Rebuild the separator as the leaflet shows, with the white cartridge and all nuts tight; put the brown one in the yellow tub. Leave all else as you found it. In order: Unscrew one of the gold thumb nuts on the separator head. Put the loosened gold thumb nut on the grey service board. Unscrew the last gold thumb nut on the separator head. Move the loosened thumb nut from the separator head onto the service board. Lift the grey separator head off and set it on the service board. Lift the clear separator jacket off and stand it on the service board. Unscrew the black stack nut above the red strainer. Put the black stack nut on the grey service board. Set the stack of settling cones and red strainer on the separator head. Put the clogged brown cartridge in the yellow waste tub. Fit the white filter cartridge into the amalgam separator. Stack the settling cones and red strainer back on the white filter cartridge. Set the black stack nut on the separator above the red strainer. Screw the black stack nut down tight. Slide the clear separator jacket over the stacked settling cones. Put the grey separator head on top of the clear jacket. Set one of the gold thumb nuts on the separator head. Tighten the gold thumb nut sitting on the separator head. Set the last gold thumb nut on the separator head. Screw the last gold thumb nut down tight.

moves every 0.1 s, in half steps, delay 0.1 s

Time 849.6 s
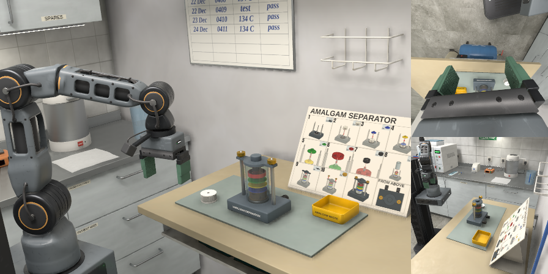C517 R475602513499600500415499553094e392539523

hold
B504500494
B514500480
B527499461
B538498446
R502500501 B543498439
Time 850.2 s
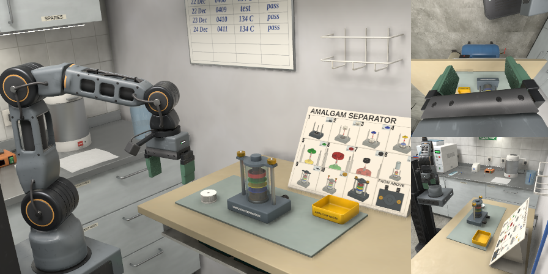C517 R480602512499600500421499562094e399539530

R501500498 B541498442
B535498450
B525499465
R500500500
hold
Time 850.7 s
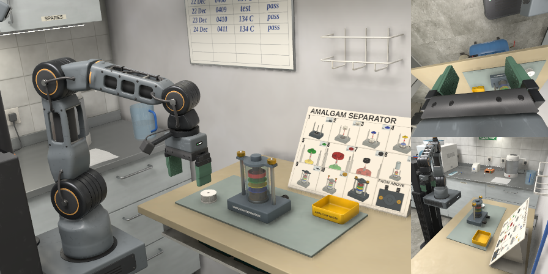C517 R489602510499600500431499573094e411539540

hold
hold
hold
hold
hold
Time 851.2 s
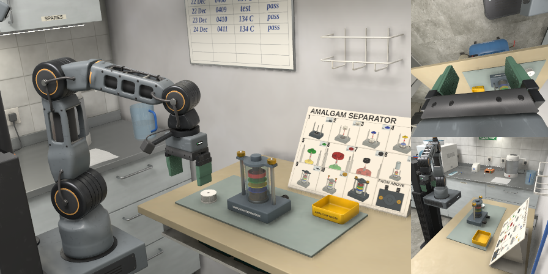C517 R489602510499600501431499572094e411539540

hold
R521500529500540500460
R543500560500580500460
R557502575500598500460
R557502575500602500500
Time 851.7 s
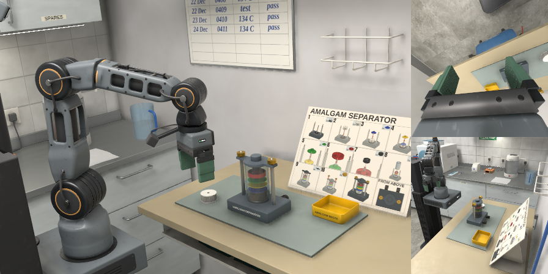C517 R496602520499600500471500596094e415539539

R558502578501606498500
R560502579501606498460
R558502578503604499464
R558502578503604499500
R558502578501606498500
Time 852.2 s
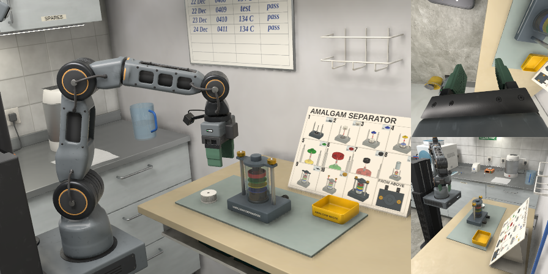C517 R511603540499600500563501578049e428541540

R559502581501606498500
R558502578503606499500
R558502578503606499500
R560502579501606498500
R559502581501606498500
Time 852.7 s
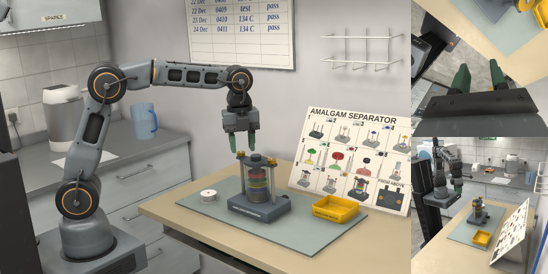C517 R529603563499600500598501482040e444547546

R558502578501606498500
R556502577503604499500
R554502572503596499500
R545502560501582498500
R525502535501550498500
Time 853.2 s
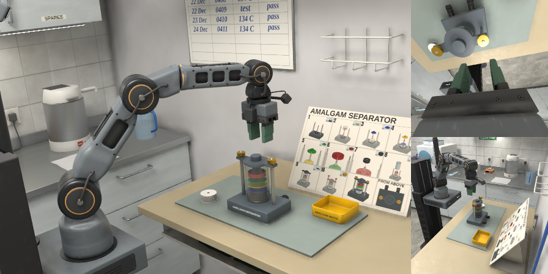C517 R541604581500600500556500417040e460558556

R508500512
hold
hold
R512520492500500500500
R521542485500502500500
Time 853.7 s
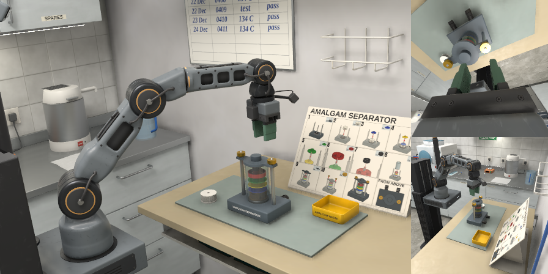C517 R543605582500600500549500413040e462560556

R521562485
R514568492500502500500
R505564498500502500500
R503556499500502500476
R501534498
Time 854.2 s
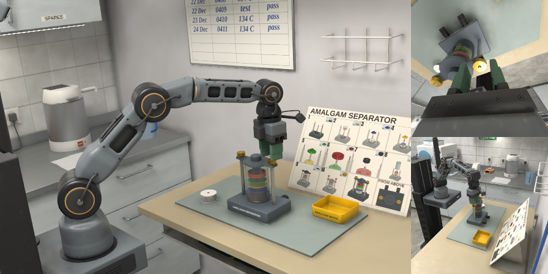C517 R546622579500600500547500412040e465563556

hold
hold
hold
hold
R500500500
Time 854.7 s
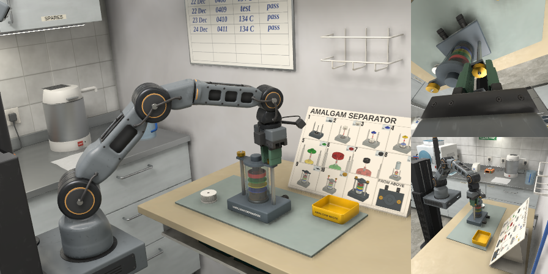C517 R546623579500600500547500412026e465563556

hold
R500500500500492500500
R500500500500450500500
R500500500500404500500
R500500500498384499500
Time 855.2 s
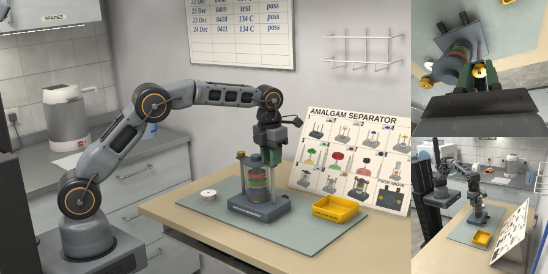C517 R546623579500600500575500434025e465563556

R500500500498380499500
R500500500498378499500
R500500500498378499500
R500500500498380499500
R500500500498378499500
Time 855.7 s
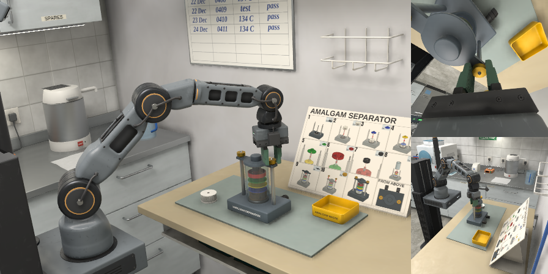C517 R546623579500600500593500538025e465563556

R500500500498378499500
R500500500497378501500
R500500500497380501500
R500500500498378499500
R500500500498378499500
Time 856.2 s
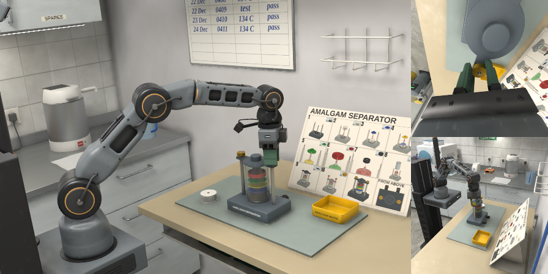C517 R546623579500600501506499600025e465563556

R500500500498378499500
R500500500498378499500
R500500500496380499500
R500500500496380499500
R500500500499378497500
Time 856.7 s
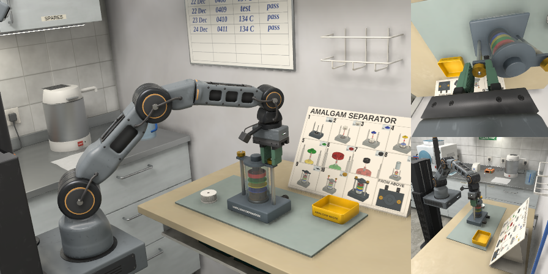C517 R546623579499600500413499549025e465563556

R500500500499378497500
R500500500499378497500
R500500500499380497500
R500500500499378497500
R500500500499378497500
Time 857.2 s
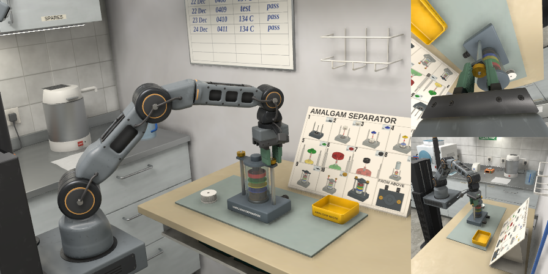C517 R546623579500600500425500434025e465563556

R500500500498378499500
R500500500498378499500
R500500500498386499510
R500500500498422499500
R500500500500472500500
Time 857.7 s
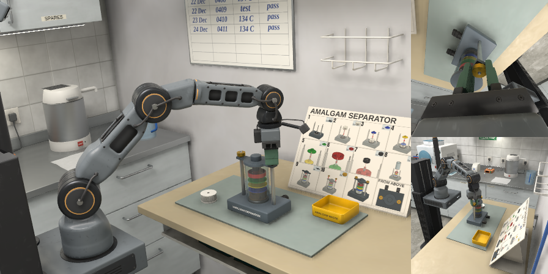C517 R546623579500600500503500400026e465563556

R500500500500538500500
R500500500500592500500
R500500500500618500500
R500500500500622500500
R500500500500622500500
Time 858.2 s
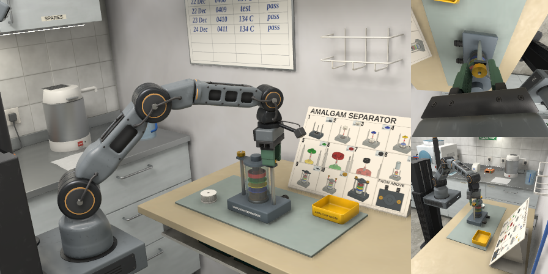C517 R546623579500600500434500425035e465563556

R500500500502620501500
R500500500502620501500
R501500498500622500500
R500500500500622500500
R499500502502620501500
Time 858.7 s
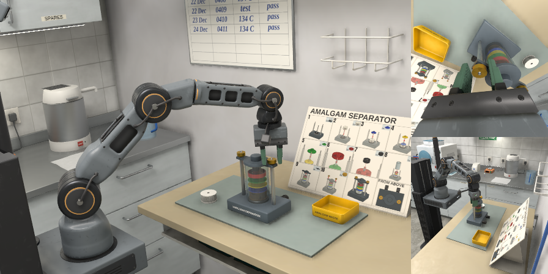C517 R546623579500600500407500537035e465563556

R500498500502620501500
R501500498502622501500
R500500500500622500500
R500500500500620500500
R500500500502620501500
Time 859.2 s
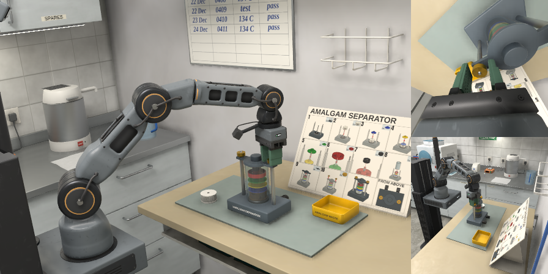C517 R546623579500600500481500598035e465563556

R500500500502622501500
R500500500500622500500
R499500502500622500500
R500500500503620499500
R500500500503620499500
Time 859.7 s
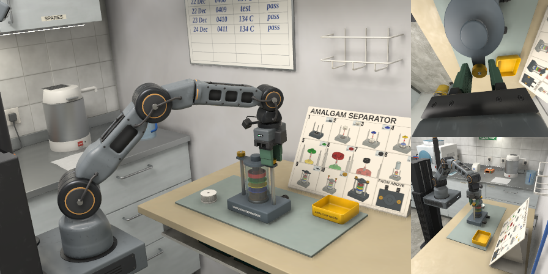C517 R546623579500600500587500550035e465563556

R500498500502620501500
R500500500502622501500
R500500500500622500500
R500500500500622500500
R500500500502620501500
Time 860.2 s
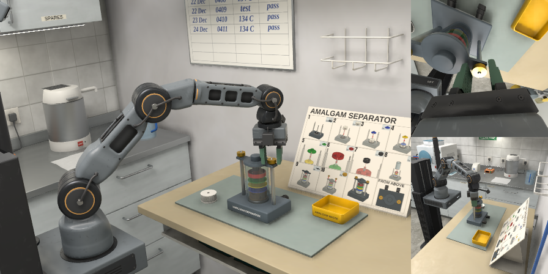C517 R546623579500600500588500453035e465563556

R500500500502612501482
R500500500500576500500
R500500500500538500500
hold
hold
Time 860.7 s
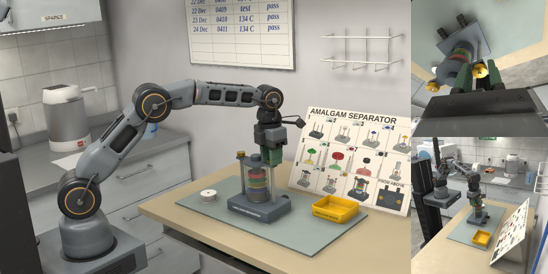C517 R546623579500600500547500412027e465563556

R500500500500500500500
hold
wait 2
R500500500500450500500
R500500500498400499500
R500500500498380499500
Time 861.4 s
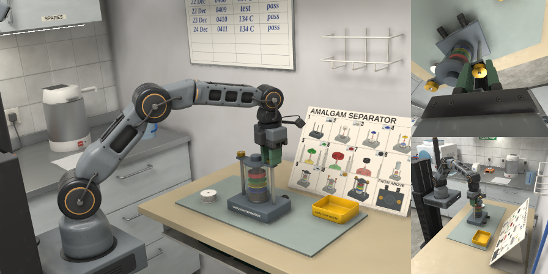C517 R546623579500600500567500426027e465563556

R500500500498380499500
R500500500498380499500
R500500500498378499500
R500500500498378499500
R500500500498378499500
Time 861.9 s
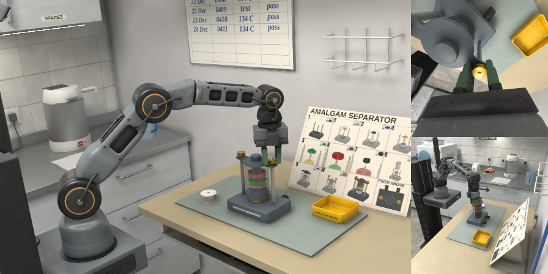C517 R546623579499600500593500538027e465563556

R500500500498378499500
R500500500500380500500
R500500500500378500500
R500500500500378500500
R500500500498378499500
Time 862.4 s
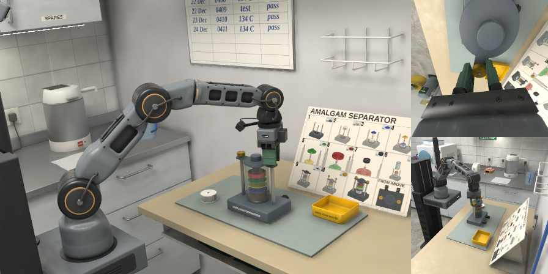C517 R546623579500600500517500599027e465563556

R500500500498380499500
R500500500498378499500
R500500500498378499500
R500500500498378499500
R500500500498378499500
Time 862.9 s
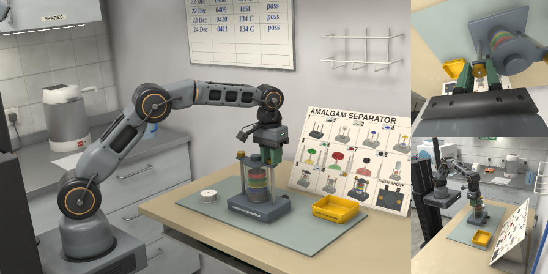C517 R546623579500600501419499559027e465563556

R500500500498378499500
R500500500499380497500
R500500500499378497500
R500498500499378497500
R500498500499380497500
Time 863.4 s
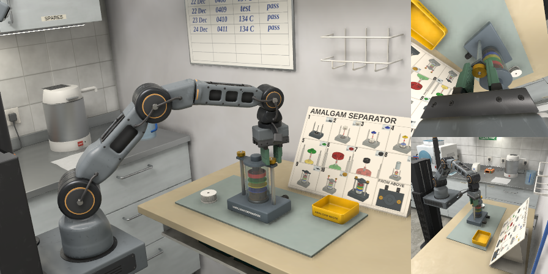C517 R546623579499600500418500443027e465563556

R500498500499380497500
R500498500498378499500
R500500500500384500510
R500500500500422500508
R500500500500472500500
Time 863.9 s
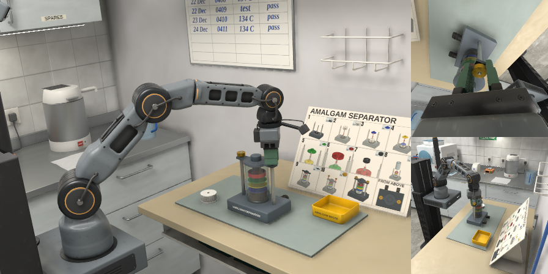C517 R546623579500600500499500400026e465563556

R500500500500538500500
R500500500500592500500
R500500500500616500500
R500500500500620500500
R500500500502622501500
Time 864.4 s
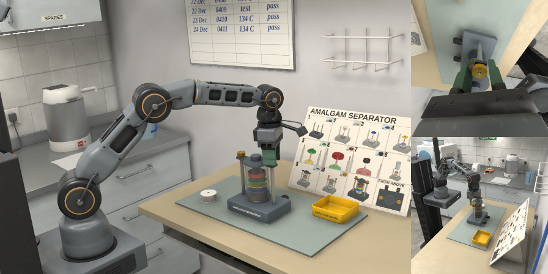C517 R546623579500600500443500418035e465563556

R500500500502622501500
R500498500500620500500
R500500500500620500500
R500500500502622501500
R500500500502622501500
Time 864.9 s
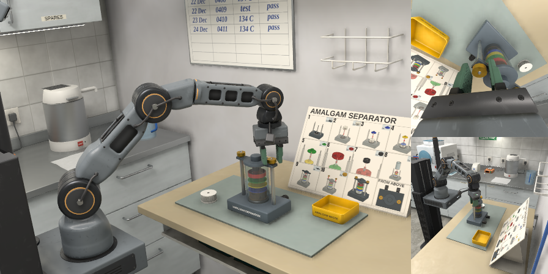C517 R546623579500600500401500515035e465563556

R500500500500622500500
R500500500500622500500
R500500500502620501500
R500500500502620501500
R500500500500622500500
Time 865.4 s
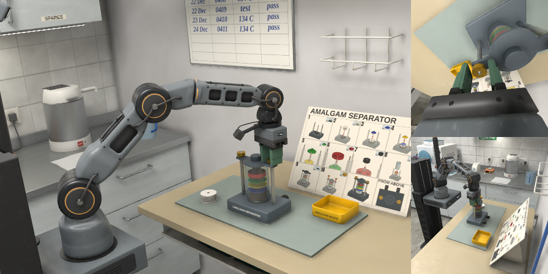C517 R546623579500600500471500596035e465563556

R500500500500622500500
R500500500502622501500
R500500500502620501500
R500500500500620500500
R500498500500622500500
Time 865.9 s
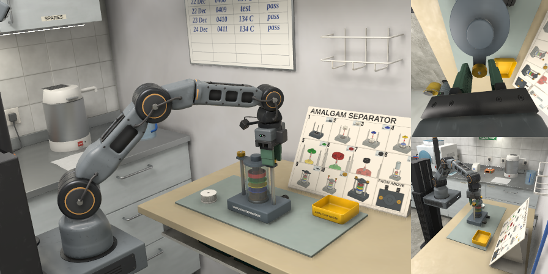C517 R546623579499600500573500568035e465563556

R500498500501622498500
R500500500503620499500
R500500500502620501500
R500500500502622501500
R500500500500622500500
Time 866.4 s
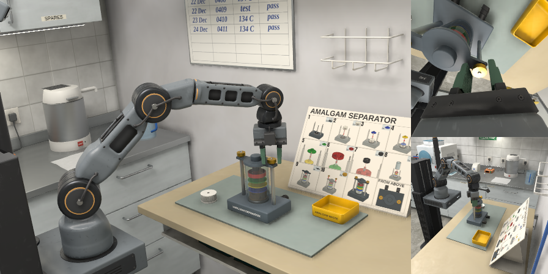C517 R546623579500600500593500463035e465563556

R500500500500614500482
R500500500500576500500
R500500500500536500500
R500500500500512500500
hold
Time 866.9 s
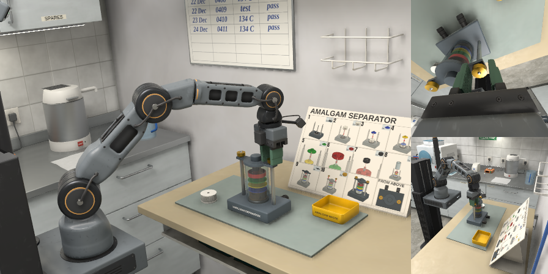C517 R546623579500600500547500412030e465563556

R500500500
hold
hold
hold
R500500500500450500500
R500500500500400500500
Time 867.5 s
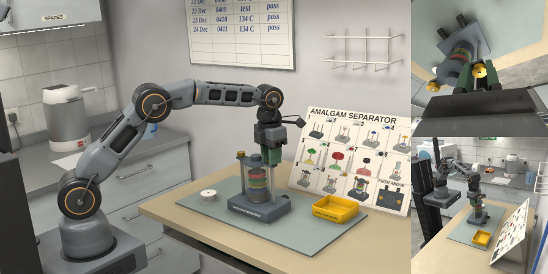C517 R546623579500600500567500426026e465563556

R500500500500382500500
R500500500498380499500
R500500500498378499500
R500500500498378499500
R500500500500378500500
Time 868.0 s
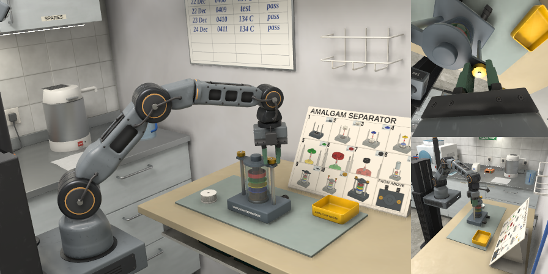C517 R546622579500600500596500527026e465563556

R500500500500378500500
R500500500500378500500
R500500500498380499500
R500500500498380499500
R500500500498380499500
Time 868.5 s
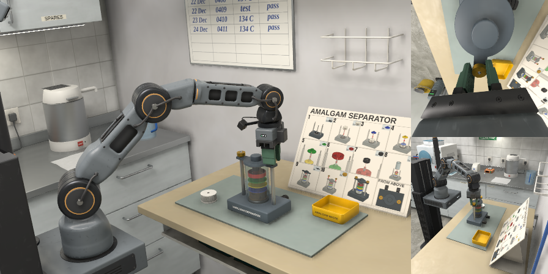C517 R546622579500600500517500599026e465563556

R500500500498380499500
R500500500498378499500
R500500500498378499500
R500500500498378499500
R500500500498378499500
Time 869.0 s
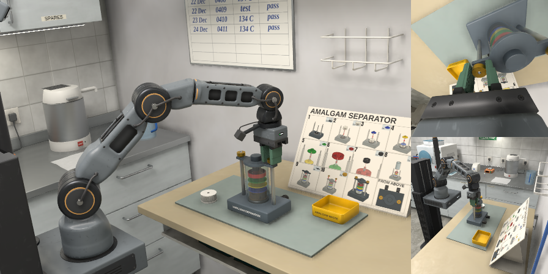C517 R546622579500600501426500567026e465563556

R500500500498378499500
R500500500498378499500
R500500500498378499500
R500500500498378499500
R500500500498378499500
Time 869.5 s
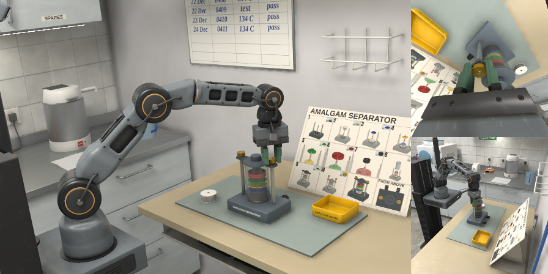C517 R546622579500600500412500452026e465563556

R500500500500378500500
R500500500500380500500
R500500500500380500500
R500500500498386499510
R500500500498422499509
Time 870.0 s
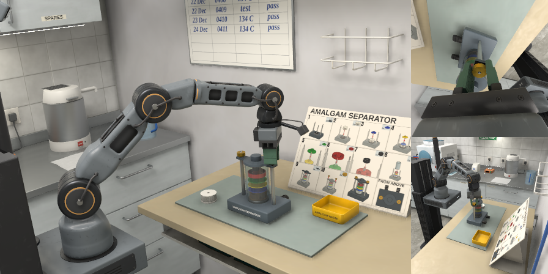C517 R546622579500600500491500400026e465563556

R500500500500470500500
R500500500502536501500
R500500500500590500500
R500500500500616500500
R500500500500618500500
